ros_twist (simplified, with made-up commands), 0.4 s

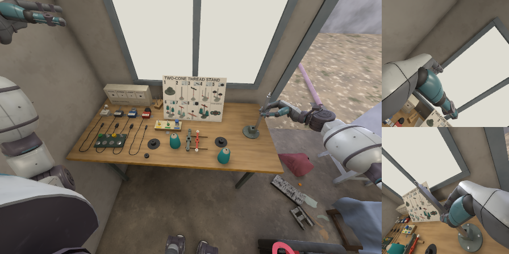R 747 -280 195, -13 91 -40, 99 14 -2, 8, tips 22 43 153, 27 71 155, 6 70 153. L 579 547 635, 69 -71 -14, -72 -69 -5, 85, tips 21 14 152, 22 -129 153, 8 -55 93. Base. Camera 118 15 752, 61 13 -78, 20 -98 0

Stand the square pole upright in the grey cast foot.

right_twist: {linear: {x: 0.000, y: 0.000, z: -0.023}, angular: {x: 0.00, y: 0.00, z: 0.00}}
right_gripper: {position: 0.000}
right_thumb: {thumb_x: 0.000, thumb_y: 0.000, thumb_z: 0.000}
right_index: {index_x: 0.000, index_y: 0.000, index_z: 0.000}
right_middle: {middle_x: 0.000, middle_y: 0.002, middle_z: 0.002}
left_twist: {linear: {x: 0.000, y: 0.000, z: 0.000}, angular: {x: 0.00, y: 0.00, z: 0.00}}
left_gripper: {position: 0.085}
left_thumb: {thumb_x: 0.000, thumb_y: 0.000, thumb_z: 0.000}
left_index: {index_x: 0.000, index_y: 0.000, index_z: 0.000}
left_middle: {middle_x: 0.000, middle_y: 0.000, middle_z: 0.000}
cmd_vel: {linear: {x: 0.000, y: 0.000}, angular: {z: 0.000}}
